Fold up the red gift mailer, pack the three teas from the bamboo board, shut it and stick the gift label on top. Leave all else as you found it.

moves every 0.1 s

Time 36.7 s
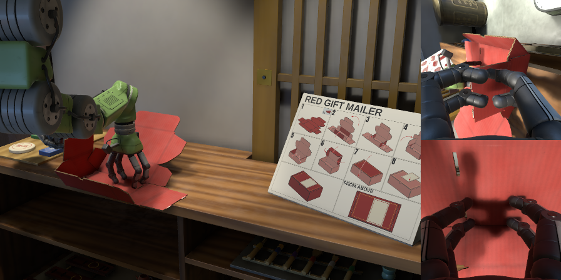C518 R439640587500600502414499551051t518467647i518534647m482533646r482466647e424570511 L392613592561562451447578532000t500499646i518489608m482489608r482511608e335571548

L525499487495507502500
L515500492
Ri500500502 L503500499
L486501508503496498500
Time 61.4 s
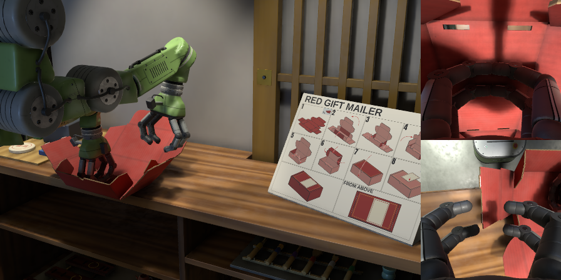C518 R465608567479597487415488552042t518468634i518526630m482526630r482474630e438554511 L415645594504600503553495585000t518506627i518496627m482495628r482505628e353587543

R495505518495500498500t500504496 Lt500503502i500499502m500501501r500500501
R496505518496500498500t500501500i500496499m500496499r500504499 Lt500498499i500505498m500507497r500493497
R496506518496500498500t500501500i500501500m500501500r500499500 Lt500489494i500516490m500518489r500482488
R496506518496500498500 Lt500483489i500525481m500527480r500473479
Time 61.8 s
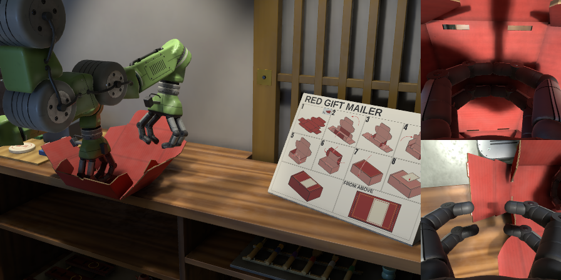C518 R464610574482596480415495552038t518471631i518525630m482525630r482474630e439553519 L415645594504600504553495585000t518507627i518496627m482494627r482506628e353587543

R495506518496500498500 Lt500483489
R495506518496500498500 Lt500483489i500526480r500473479
R496506517496500498500 Lm500528479r500472478
R496506518496500498500
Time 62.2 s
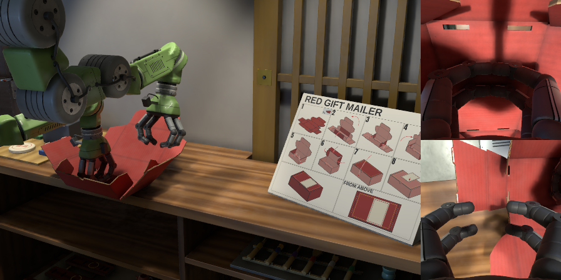C518 R462612582484595473415501552040t518472631i518528630m482528630r482472630e440551529 L415644594504600503553495585000t518506627i518496627m482494628r482505628e353587543

R496507518496500498500 Lt500483488i500527479
R495506518496500498500
R495506517496500498500 Lt500482488m500529478r500472477
R496507517496500498500 Lt500485489i500525481m500526480r500474480
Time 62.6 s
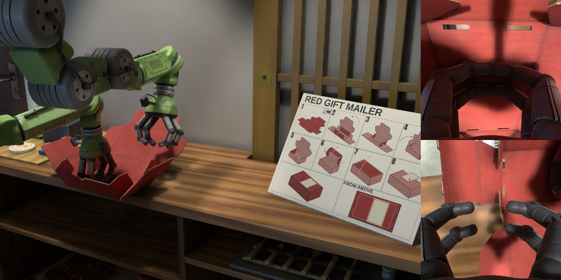C518 R460615589486593466415507552040t518472631i518528630m482528630r482472630e441548539 L415644594504600503553495585000t518506628i518496628m482494628r482505629e353587543

R496508515497500498500 Lt500489493i500520487m500521486r500479486
R495509510498500498500 Lt500493495i500514491m500516490r500485490
R495512505e497508505 Lt500497498i500508496m500510495r500491495e498502498
R495515500e497513500 Lt500501501i500502500m500504499r500497499
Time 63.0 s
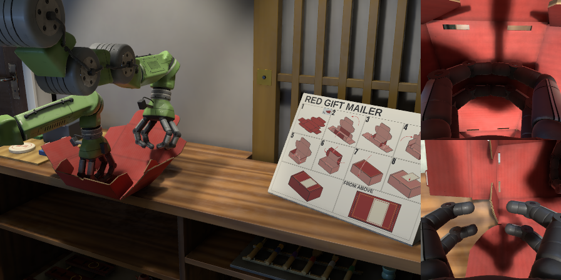C518 R458619593488592462415511552040t518472631i518528630m482528630r482472630e441548546 L415644594504600503553495585000t518506628i518496627m482495628r482505628e353587543

R495517496500500500500t500504500i500497500m500497500r500503500e497514496 Lt500503502i500499502m500501501r500499501e498502499
R496519494t500505500i500495500m500495500r500505500 Lt500497499i500506498m500508497r500493497
R497521493t500502499i500498499m500498499r500502499 Lt500489494i500517490m500518489r500482488
R497522491t500505498i500492497m500492497r500508497 Lt500482488i500525480m500527479r500473478
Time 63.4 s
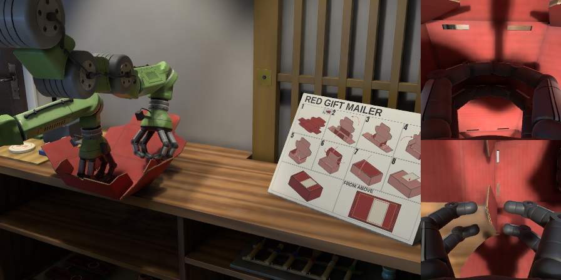C518 R456627591488592462415511552033t518476630i518524630m482525630r482475630e440554544 L415645594504600503553495585000t518507627i518496627m482494627r482505628e353587543

R497519492t500499500i500499500m500499500r500501500 Li500526480
R499512496t500502499i500493498m500493498r500507498 Lm500528479
R500504499t500500501i500502502m500502502r500498502 Lt500483489r500472479
Rt500503499i500496499m500496499r500504499 Lr500472478
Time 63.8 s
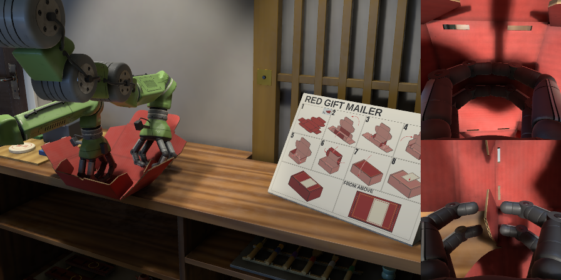C518 R456633589489592462415511552026t518477630i518520629m482520629r482480629e439557542 L415644594504600503553495585000t518506627i518496628m482495628r482505628e353587543

Rt500502501i500499502m500499502r500501502 Lt500483488i500527479
R499500501t500505501i500496501m500496501r500504501 Lt500483488
Ri500496501m500497501r500503501 Lt500482488m500529478r500472477
Rt500504500i500495500m500496500r500505500 Lt500485489i500525481m500526480r500474480
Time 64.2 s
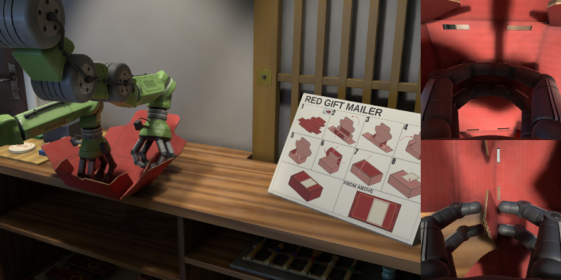C518 R455633589489592462415511552019t518482631i518517630m482517630r482483630e439557542 L415644594504600503553495585000t518506628i518496628m482494628r482505629e353587543

Rt500504500i500495500m500495500r500505500 Lt500489492i500520486m500521485r500479485
Ri500495500r500505500 Lt500493495i500514491m500516490r500485490
Rt500503500i500495500m500495500r500505500 Lt500497498i500508496m500510495r500490495
Rt500504500i500495500m500495500r500505500 Lt500501501i500502500m500504499r500497499
